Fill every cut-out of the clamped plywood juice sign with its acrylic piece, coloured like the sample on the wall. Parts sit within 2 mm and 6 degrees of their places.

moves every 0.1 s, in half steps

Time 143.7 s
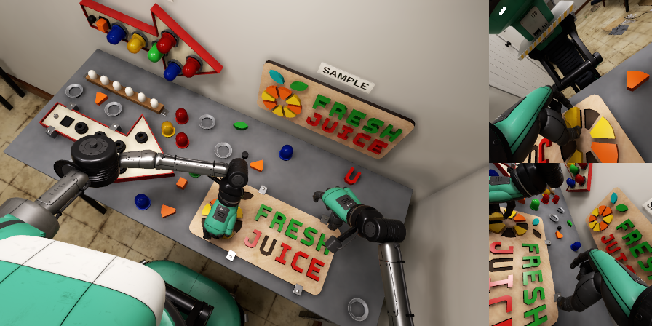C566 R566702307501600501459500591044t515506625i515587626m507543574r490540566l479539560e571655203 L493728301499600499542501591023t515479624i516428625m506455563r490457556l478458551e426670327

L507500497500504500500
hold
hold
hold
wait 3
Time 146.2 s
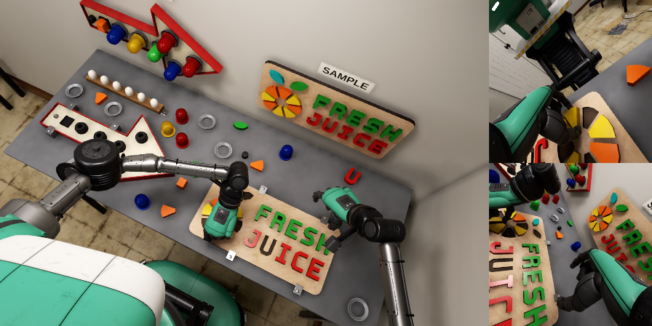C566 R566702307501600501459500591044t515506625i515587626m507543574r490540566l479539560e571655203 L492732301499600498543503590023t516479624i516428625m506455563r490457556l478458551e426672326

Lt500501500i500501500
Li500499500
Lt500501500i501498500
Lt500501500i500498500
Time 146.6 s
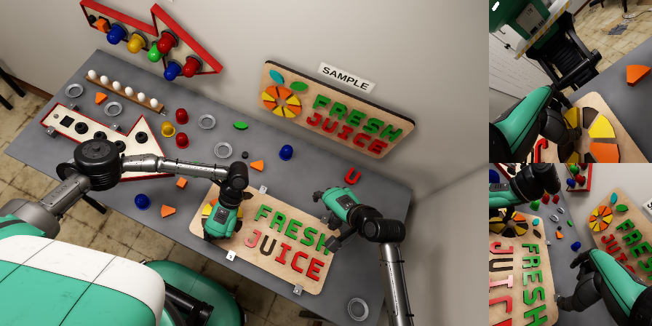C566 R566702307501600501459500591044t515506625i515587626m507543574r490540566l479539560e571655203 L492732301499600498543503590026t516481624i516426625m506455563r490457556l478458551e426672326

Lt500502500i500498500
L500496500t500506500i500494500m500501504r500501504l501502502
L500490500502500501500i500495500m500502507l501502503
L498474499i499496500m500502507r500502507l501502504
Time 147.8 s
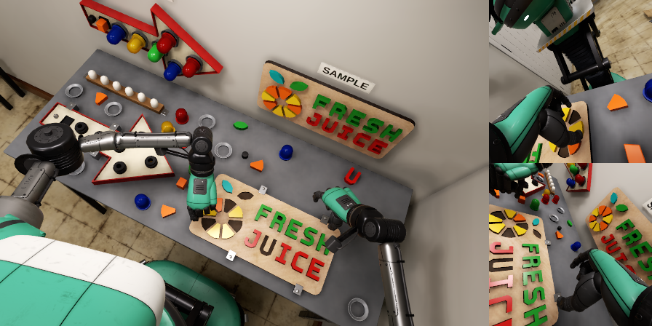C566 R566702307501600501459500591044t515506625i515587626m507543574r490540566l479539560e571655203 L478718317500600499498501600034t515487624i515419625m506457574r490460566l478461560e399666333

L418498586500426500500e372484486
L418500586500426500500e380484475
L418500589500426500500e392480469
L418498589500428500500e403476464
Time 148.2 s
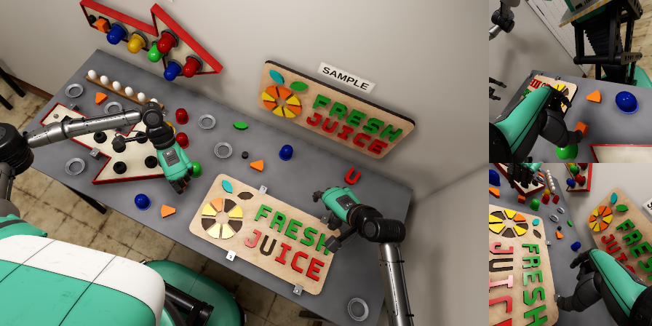C566 R566702307501600501459500591044t515506625i515587626m507543574r490540566l479539560e571655202 L461718336500600499446501584034t515487624i515419625m506457574r490460566l478461560e374663328

L418500586500426500500e412474461
L418500586500426500500e422474458
L419500587502426501500e433472459
L419500587502428501500e444472462
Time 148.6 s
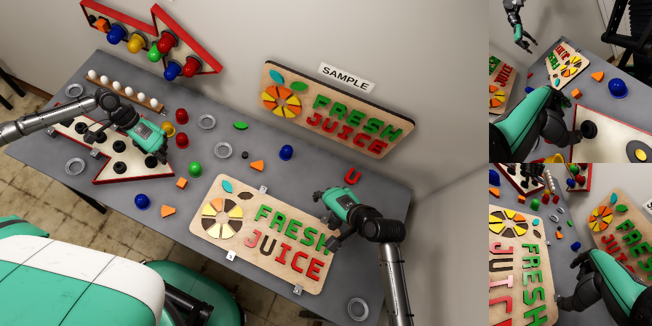C566 R566701307501600501459500591044t515506625i515587626m507543574r490540566l479539560e571655202 L444718354501600499410501544034t515487624i515419625m506457574r490460566l478461560e357657320

L419500587500428500500e453474466
L419498587500426500500
L419500587502426501500
L419500587502426501500
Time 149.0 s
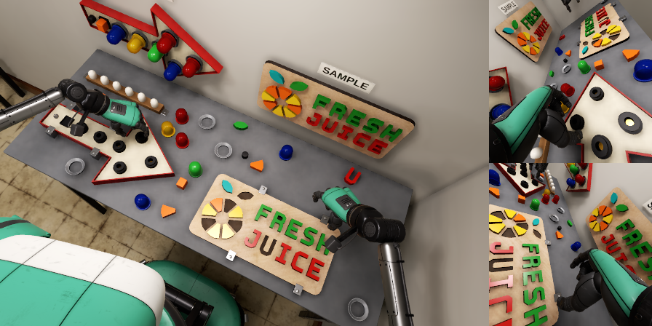C566 R566702307501600501459500591044t515506625i515587626m507543574r490540566l479539560e572655202 L427718373500600499400500492034t515487624i515419625m506457574r490460566l478461560e348652313

L418500589500426500500
L418498589500426500500
L419502587500426503500
L422510587500428503500
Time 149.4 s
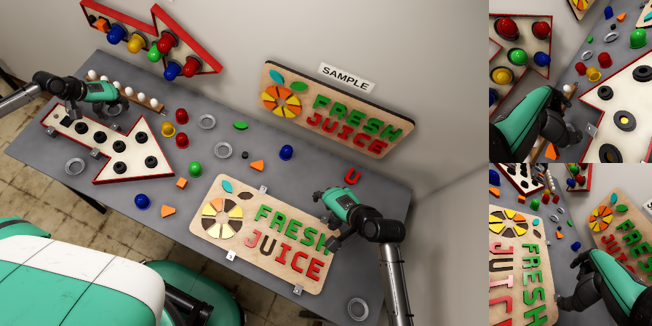C566 R566702307501600501459500591044t515506625i515587626m507543574r490540566l479539560e572655202 L410718392500600499419500441034t515487624i515419625m506457574r490460566l478461560e346650311

L425520584500430500500
L433534575500438500500
L443544565500446503500
L456538550500458503500
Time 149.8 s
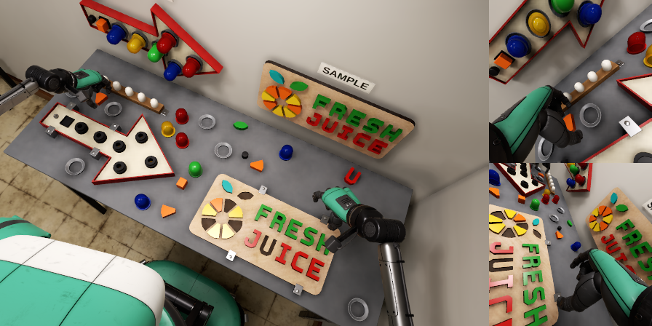C566 R566702307501600501459500591044t515506625i515587626m507543574r490540566l479539560e572655202 L395725408500600499454499411034t515487624i515419625m506456574r490460566l478461560e349653314

L469526537502468501500e519506518
L481512523502480501500e514502515
L491502513500490503500
L496502505500496503500
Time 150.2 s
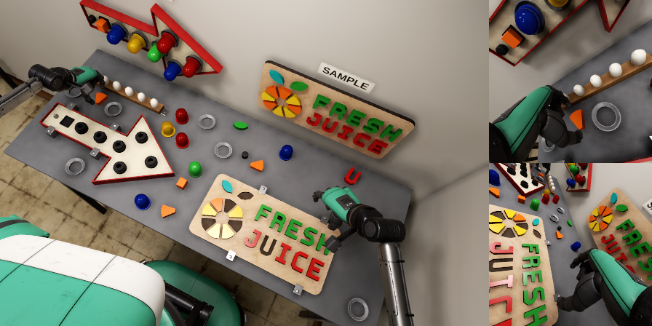C566 R566701307501600501459500591044t515506625i515587626m507543574r490540566l479539560e572655202 L390728414500600499469499405034t515487624i515419625m506456574r490460566l478461560e352654317

hold
L500500500500500500500
hold
hold
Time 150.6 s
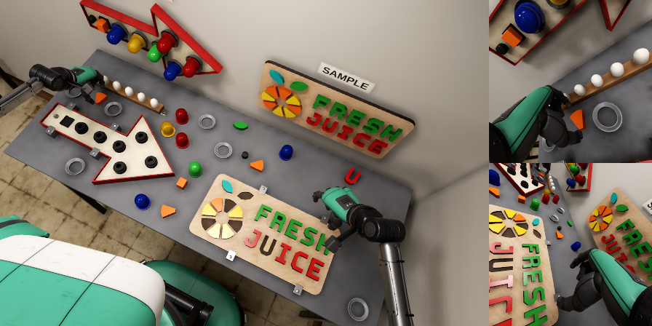C566 R566702307501600501459500591044t515506625i515587626m507543574r490540566l479539560e571655203 L390728414500600499470499405034t515487624i515419625m506456574r490460566l478461560e352655317

hold
L501510498503500500500
L501520496
L500526497503500500500
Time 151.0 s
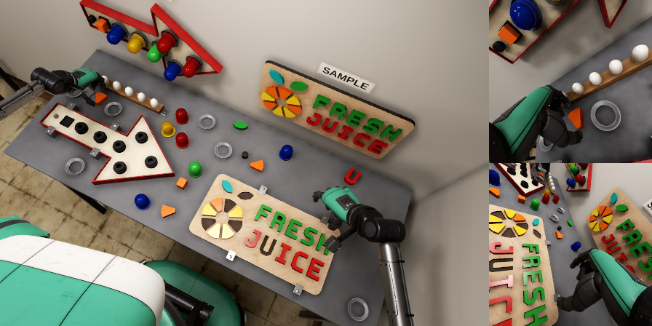C566 R566702307501600501459500591044t515506625i515587626m507543574r490540566l479539560e571655203 L390731414500600501470500405034t515487624i515419625m506456574r490460566l478461560e352655316

L500522500
L500518500
L500512500
hold
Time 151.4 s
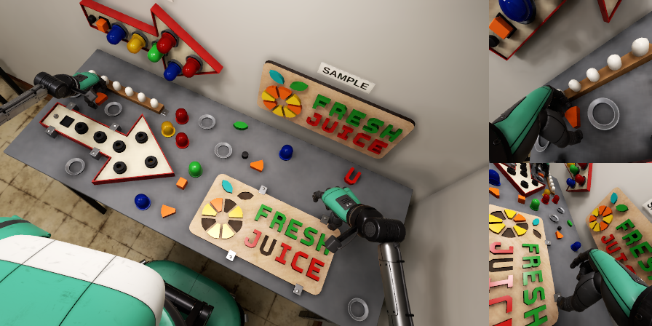C566 R566702307501600501459500591044t515506625i515587626m507543574r490540566l479539560e571655203 L390734414500600501470501405034t515487624i515419625m506456574r490460566l478461560e353657317

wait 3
Lt500497500i500503500
Lt500492500i500508500
Lt500499500i500502500
Lt501493499i501506499m500500499r500500499l501500499
Lt500499500i500503500m500500501r500499500l501500500
Lt500496500i500504500m500500501r500500501
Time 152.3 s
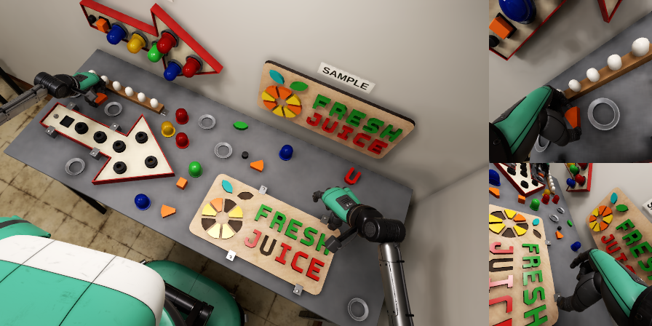C566 R566702307501600501459500591044t515506625i515587626m507543574r490540566l479539560e571655203 L390734414500600501470501405025t515481624i515426625m506457574r490460566l479461559e353657317

Lm500500501r500500501
Lt501489498i501510498m500500497r500500498l500500498
Lt502482496i502517496r500500497
Lt501481496i502518496m500500497r500500497l501500497
L500496500t501480495i502520495m500500497r500500497l501499497
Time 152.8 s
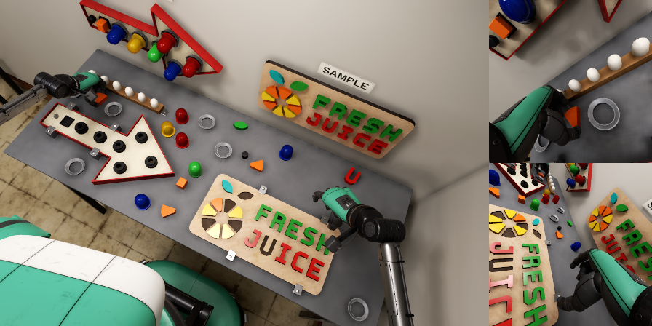C566 R566702307501600501459500591044t515506625i515587626m507543574r490540566l479539560e571655203 L390734414500600501470501405022t515479624i515427625m506457572r490460564l479461558e353657317

L501480498m500500497r500500497
L502466497m500500497r500500497l500500498
L510466490m500500497r500500497l500500498
L523474482500502500500
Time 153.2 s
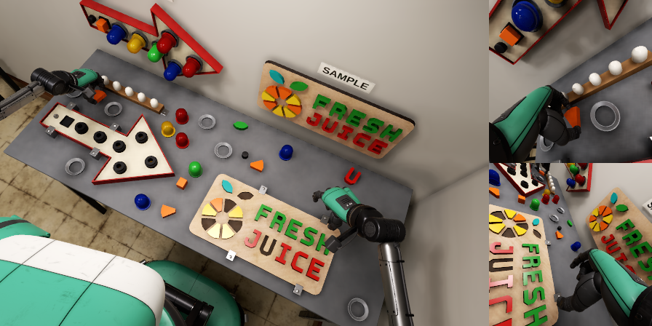C566 R566702307501600501459500591044t515506625i515587626m507543574r490540566l479539560e572655203 L391729413500600501470501405022t515479624i515427625m506456568r490460560l479460555e351655316

L538460468m500500497r500499497l500499498
L552444456500502500500
L569450442500502500500m500500497l500499498
L586470429497504500500
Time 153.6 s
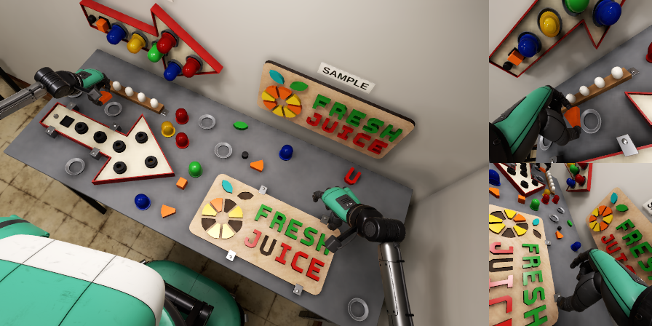C566 R566702307501600501459500591044t515506625i515587626m507543574r490540566l479539560e572655203 L401720404500600502469502405022t515479624i515427625m506456565r490459557l479459552e347651312

L596488422497504500500m500499498r499499499
L599498418498504499500
L600502420498504499500
L599500418500504500500m500499500r500498499l500499499
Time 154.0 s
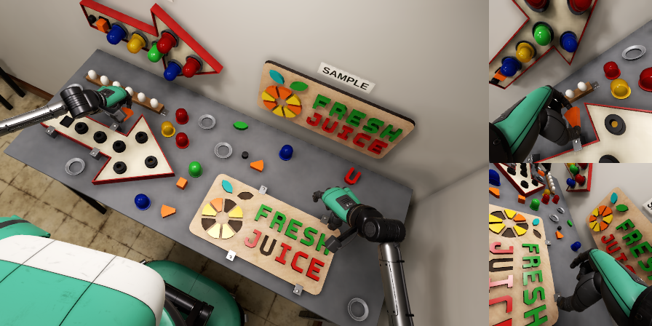C566 R566702307501600501459500591044t515506625i515587626m507543574r490540566l479539560e572655203 L422718387500600502466502406022t515479624i515427625m506455563r490458557l478459552e347651312

L599500418500504500500e524512522
L599500418498504499500
L599500421498504499500
L599502418499504502500
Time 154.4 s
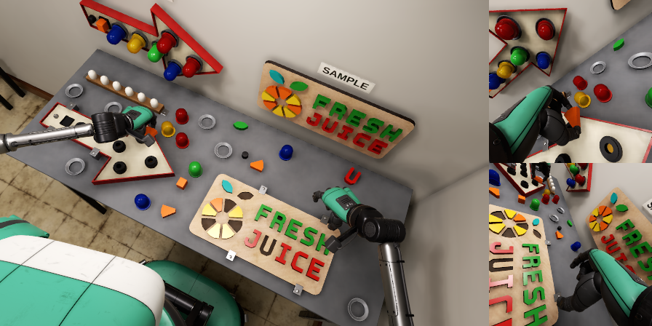C566 R566702307501600501459500591044t515506625i515587626m507543574r490540566l479539560e571655203 L443718370501600502464502407023t515479624i515427625m506455563r490457556l478458551e353655317

L597500420499504502500
L597498420500504500500
L597500420500504500500e575534537
L599500418500506500500e586534535
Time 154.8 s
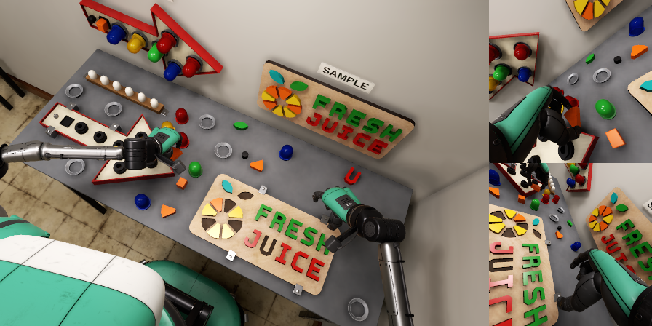C566 R566702307501600501459500591044t515506625i515587626m507543574r490540566l479539560e571655203 L463718353501600502461502408023t515479624i515427625m506455563r490457556l478458551e367663325

L600500420e594536531
L599502418498504499500e602538522
L596508422500504500500e605536515
L592518424500504500500e606536503
